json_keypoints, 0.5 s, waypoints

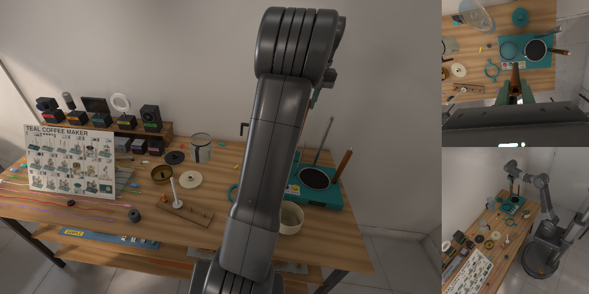R 600 -181 427, 0 1 -100, -7 -100 -1, 21. Base. Camera -84 12 780, 76 12 -64, 15 -99 0
{"arm": {"points": [599.2, -181.4, 547.0, 601.2, -160.3, 427.2, 598.2, -201.1, 426.9]}, "base": [0.0, 0.0, 0.000]}

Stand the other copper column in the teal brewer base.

{"arm": {"points": [622.6, -226.9, 561.6, 624.3, -216.1, 441.7, 622.6, -236.5, 441.6]}, "base": [0.0, 0.1, 0.000]}
